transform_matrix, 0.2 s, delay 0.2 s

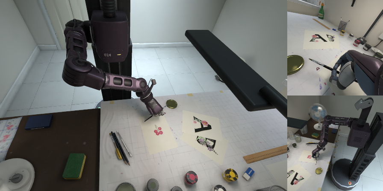R 413 214 43, -16 33 -93, 91 42 0, 0, tips 15 31 90, 16 45 92, 5 37 56, -8 34 50, -18 34 46. Camera 816 5 650, -65 18 -74, 19 98 8
matrix: -0.388 0.908 -0.157 0.413 0.845 0.419 0.333 0.214 0.368 -0.003 -0.930 0.043; gripper: 0.000; thumb: 0.015 0.031 0.090; index: 0.016 0.045 0.092; middle: 0.005 0.037 0.056; ring: -0.008 0.034 0.050; little: -0.018 0.034 0.046

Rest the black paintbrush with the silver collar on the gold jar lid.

matrix: -0.595 0.767 -0.240 0.358 0.709 0.642 0.292 0.299 0.378 0.004 -0.926 0.044; thumb: 0.015 0.033 0.089; index: 0.016 0.043 0.090
